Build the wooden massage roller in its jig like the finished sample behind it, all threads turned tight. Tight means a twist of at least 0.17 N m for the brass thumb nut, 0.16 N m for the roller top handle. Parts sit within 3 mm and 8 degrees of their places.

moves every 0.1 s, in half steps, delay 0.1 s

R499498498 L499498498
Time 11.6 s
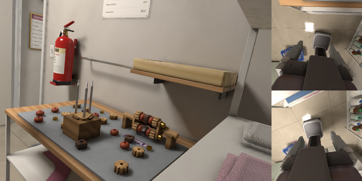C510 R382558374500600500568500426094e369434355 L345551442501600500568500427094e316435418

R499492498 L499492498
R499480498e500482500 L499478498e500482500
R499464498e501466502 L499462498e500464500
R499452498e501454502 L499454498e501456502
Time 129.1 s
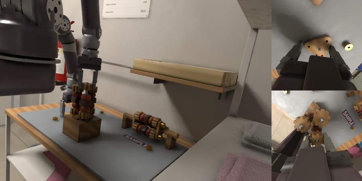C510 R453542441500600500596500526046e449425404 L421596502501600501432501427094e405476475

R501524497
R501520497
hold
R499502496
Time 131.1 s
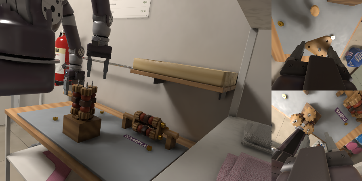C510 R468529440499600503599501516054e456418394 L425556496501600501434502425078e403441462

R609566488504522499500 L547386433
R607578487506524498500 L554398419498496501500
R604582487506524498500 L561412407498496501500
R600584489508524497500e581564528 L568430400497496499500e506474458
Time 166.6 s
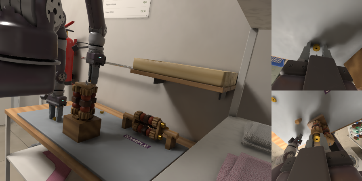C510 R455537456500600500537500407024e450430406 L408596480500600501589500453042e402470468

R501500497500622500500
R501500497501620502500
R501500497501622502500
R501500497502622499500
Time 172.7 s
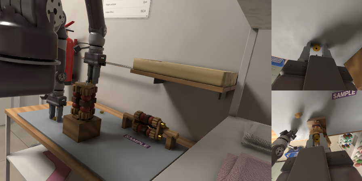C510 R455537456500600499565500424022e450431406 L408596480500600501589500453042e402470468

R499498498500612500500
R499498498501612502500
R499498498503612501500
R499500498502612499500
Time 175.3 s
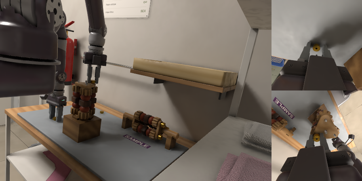C510 R455537456499600500409500459023e450431406 L408596480500600501588500453039e402470468

L501498497500500500500
hold
L499496498
R499486496 L499482498500500500497
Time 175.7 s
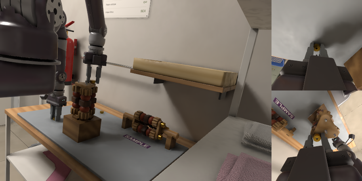C510 R455537456499600500408499460031e450431406 L408596480500600501588500453023e402470469

R501472494500498500500 L501466497500498500497
R507462486500490500500 L502442496500486500497
R516464473500478500500 L504422492500470500497
R531474449500460500500 L510404489500452500497
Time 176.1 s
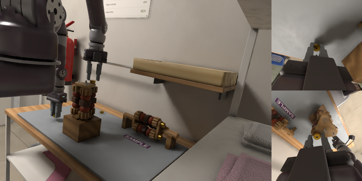C510 R456532455499600500411499455031e450426402 L408587480500600501591500459023e401459466

R545488427500442500500 L515396483500438500497
R552498418500428500500 L522396479500430500497
R552506418499418498500 L528400474498424501497
R551512421499414498500 L533406471498420501497
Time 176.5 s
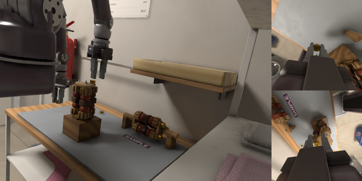C510 R465530441499600500438500422031e455421392 L412566476501600501600499502023e400441456

R550514424499412498500 L536410467497418499497
R549516425499410498500 L540416462499418498500
R547516426499410498500 L545420459500420500500
R546518424499412498500 L550424455498420501500
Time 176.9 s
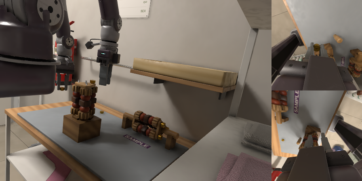C510 R476533426500600500497500400031e459419385 L420548469501600501582498557023e399427444

R548520423500414500500 L555426452497422499497
R548522423499418498500 L560430449497426499497
R549522425499424498500 L562434445500432500497
R543520431499438498500 L557444448500446500497
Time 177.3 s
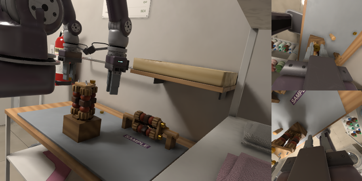C510 R486537410499600501554501416031e466419380 L431534459501600501541499591023e398420432

R537518440499452498500 L548456456499460498497
R525512457499470498500 L535472470497474499497
R514508474499482498500 L523482480497484499497
R507504488 L511492491499494498497
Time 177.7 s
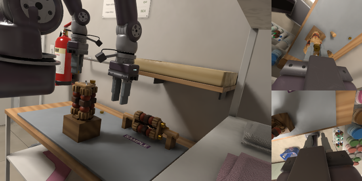C510 R493540400499600501577501436031e470421377 L440526451501600500517500599023e399417428

R501500494 L501496497500498500497
L496498498500500500497
L496498498500500500497
L499498498500500500497
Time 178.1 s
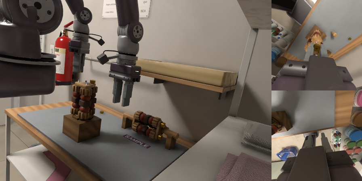C510 R494541399500600501578501437031e470421376 L441525450501600500515500599023e399417427

L499498498500500500497
R497498499 L499500498500500500497
R496498501 L497500499500500500497
L497498499500500500497
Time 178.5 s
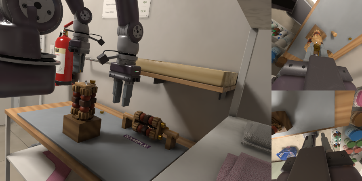C510 R494541399500600501578501437031e470421376 L441525450501600500515500599023e399417427

L497498499500500500497
L497498499500500500497
L497498499500500500497
L499498498501500497497
L498498497501500497497
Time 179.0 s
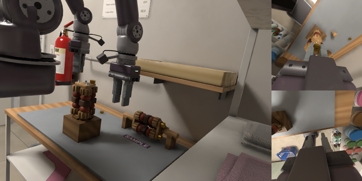C510 R494541399500600501578501437031e470421377 L441525451501600500515500599023e399417427

L496498498500500500497
L497498499500500500497
L499498498500500500497
L501500497500500500497
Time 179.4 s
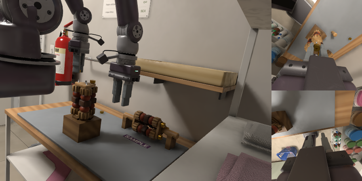C510 R494541399500600501578501437031e470421377 L441525450501600500515500599023e399417427

L506506498500500500497
L508516497500500500497
L505526497500500500497
L503530498500500500497
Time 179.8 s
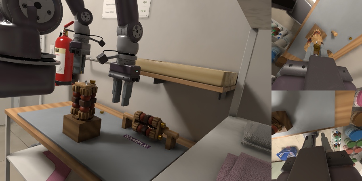C510 R494541399500600501578500437031e470421377 L443528450501600500515500599023e402419428

L502526499500500500497
L499520498502500499497
L496516498502500499497
L496512498500500500506
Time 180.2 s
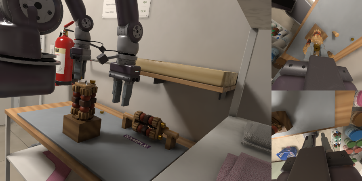C510 R494541399500600501578501437031e470421377 L443533450501600500515499599023e405422430

hold
hold
hold
hold
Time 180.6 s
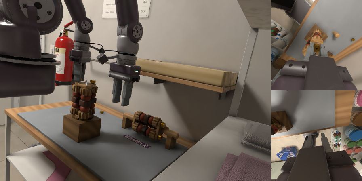C510 R494541399500600501578501437031e470421377 L443534450501600500515500599023e405422430

hold
L497498499500506500500
L497498499500516500500
L497498499500536500500
L499498498500558500500
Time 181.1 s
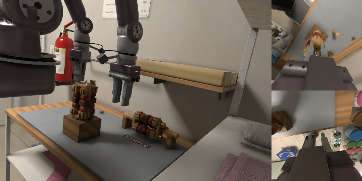C510 R494541399500600501578501437031e470421377 L443534450501600500523500597023e405422430

L499498498500586500500
L499498498500606500500
L496498498500616500500
L496498498500620500500
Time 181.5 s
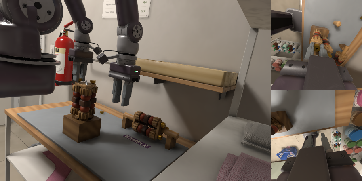C510 R494541399500600501578500437031e470421377 L443534450500600500577499564023e405422430

L499498498500620500500
L499498498500618500500
L498498497500618500500
L496498498499618498500
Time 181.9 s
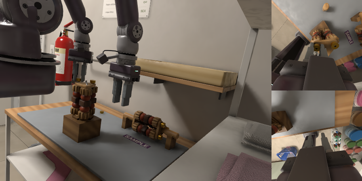C510 R494541399500600501578500437031e470421376 L443534450501600501599500484023e405422430

L499498498500620500500
L499498498500620500500
L499496498500620500500
L497498499500618500500
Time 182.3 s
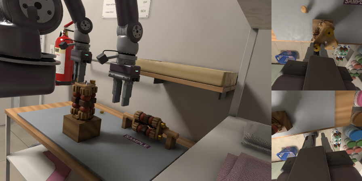C510 R494541399500600501578500437031e470421376 L443535450501600500552500415023e405422430

L499498498500618500500
L499498498500620500500
L499498498500620500500
L497498499499618498500
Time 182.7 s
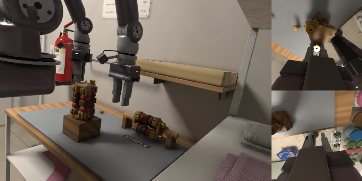C510 R494541399500600501578500437031e470421376 L443535450501600500470501405023e406422430

L497498499499618498500
L499498498500618500500
L499496498500620500500
L499498498500618500500
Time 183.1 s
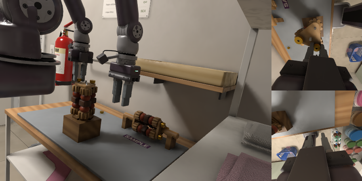C510 R494541399500600501578501437031e470421376 L443535450501600500408501460023e406422430

L499498498500618500500
L499498498499618498500
L499498498499618498500
L499498498499612498500
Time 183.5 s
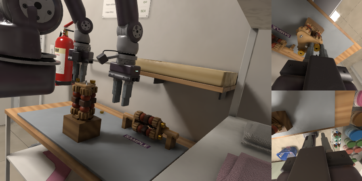C510 R494541399500600501578500437031e470421376 L443535450501600500409501542023e406422430

L499498498502572499500
L499498498502530499500
hold
hold
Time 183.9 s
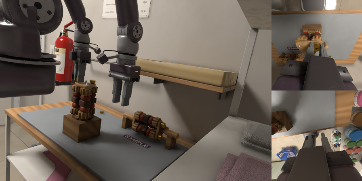C510 R494541399500600501578500437031e470421377 L443535450501600501436500577023e406422430

hold
hold
L496498498
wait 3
L497498499500494500510
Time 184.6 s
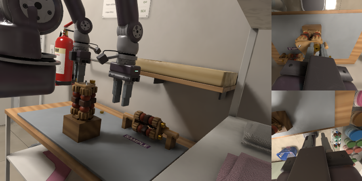C510 R494541399500600501578501437031e470421376 L443535450501600501436500576023e405422430

L497498499500484500508
L497498499500464500500
L497498499500442500500
L499498498500416500500
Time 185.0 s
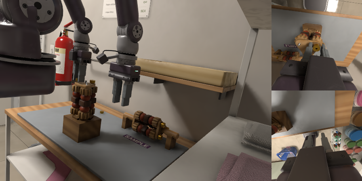C510 R494541399500600501578501437031e470421377 L443535450501600500419501558031e405422430

L498498497500396500500
L496498498500384500500
L497498499500382500500
L497498499500384500500
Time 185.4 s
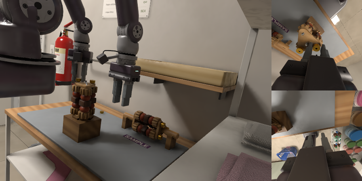C510 R494541399500600501578501437031e470421377 L443534450501600500401501483031e405422430

L499500498500382500500
L499500498500382500500
L499498498500382500500
L497498499500384500500
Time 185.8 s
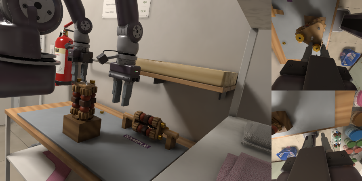C510 R494541399500600501578501437031e470421377 L443535450501600500447501415031e405422430

L496498498500384500500
L496498498500384500500
L497498499500382500500
L497498499500382500500
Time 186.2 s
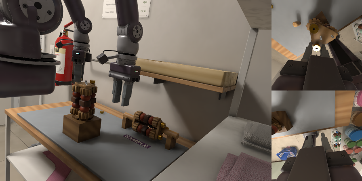C510 R494541399500600501578501437031e470421377 L443535450501600500528500404031e405422430

L499500498500384500500
L499500498500382500500
L497498499500382500500
L497498499500382500500
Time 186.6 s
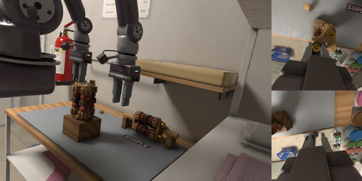C510 R494541399500600501578501437031e470421377 L443535450501600500591500458031e406422430

L496498498500384500500
L498498497500382500500
L499498498500384500500
L499498498500384500500
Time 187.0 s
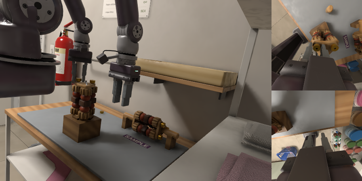C510 R494541399500600501578501437031e470421377 L443535450500600500592500540031e406422430

L497498499502384499500
L497498499502382499500
L496500498500390500500
L496500498500430500500
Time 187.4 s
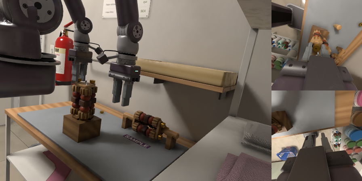C510 R494541399500600501578501437031e470421377 L443535450501600500533500594031e406422430

L499498498
hold
hold
L497498499500506500489
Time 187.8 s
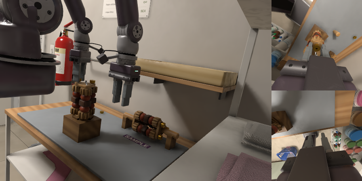C510 R494541399500600501578501437031e470421377 L443535450501600500522500598031e406422430

L497498499500514500500
L497498499500536500500
L497498499500560500500
L497498499500586500496
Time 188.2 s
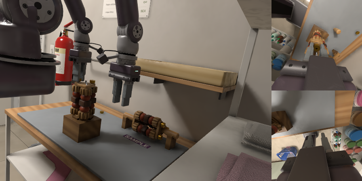C510 R494541399500600501578501437031e470421377 L443535450500600500545500589023e406422430

L497498499500604500500
L497500499500614500500
L497500499499616498500
L497500499500618500500
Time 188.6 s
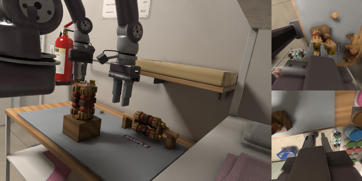C510 R494541399500600501578501437031e470421377 L443535450501600500595499531023e406422430

L497500499500618500500
L497500499500618500500
L497500499500618500500
L497500499500616500500
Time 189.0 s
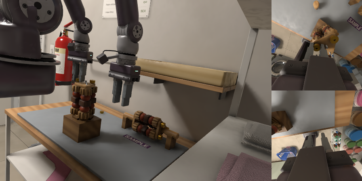C510 R494541399500600501578501437031e470421377 L443535450501600500586499449023e406422430

L497500499500616500500
L497500499500618500500
L499500498500618500500
L499500498500618500500
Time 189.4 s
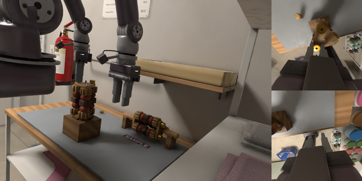C510 R494541399500600501578501437031e470421377 L443535450501600500520500402023e406422430

L499500498500618500500
L499500498500616500500
L499500498500616500500
L499500498500616500500
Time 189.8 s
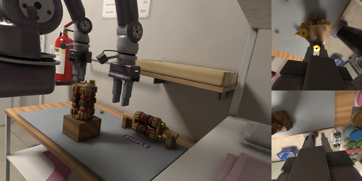C510 R494541399500600501578500437031e470421377 L443535450501600500440501420023e406422430

L499500498500618500500
L499500498500618500500
L499500498500618500500
L498500497500616500500
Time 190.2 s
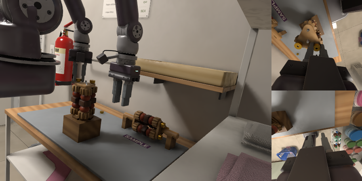C510 R494541399500600501578500437031e470421377 L443535450501600500400501492023e406422430

L498500497500618500500
L496500498500618500500
L497500499500610500500
L497500499500570500500
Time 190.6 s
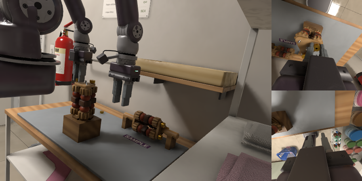C510 R494541399500600501578501437031e470421377 L443535450501600501427500568023e406422430

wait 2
L496500498500500500500
hold
L496500498500500500510
L497500499500494500507
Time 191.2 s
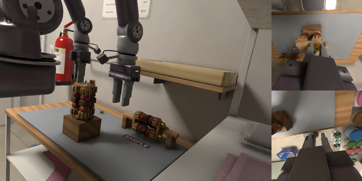C510 R494541399500600501578501437031e470421377 L443535450501600501435500576023e406422430

L497500499500484500500
L499498498500464500500
L499498498500442500500
L499498498500416500500
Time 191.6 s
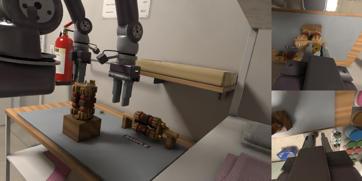C510 R494541399500600501578501437031e470421377 L443535450501600500423500563030e406422430

L497498499500394500500
L497498499500384500500
L497498499500382500500
L499498498500384500500
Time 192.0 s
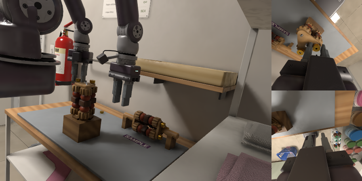C510 R494541399500600501578501437031e470421377 L443535450501600500400501494030e406422431

L499498498502384499500
L499498498502384499500
L496498498500382500500
L496498498498384501500
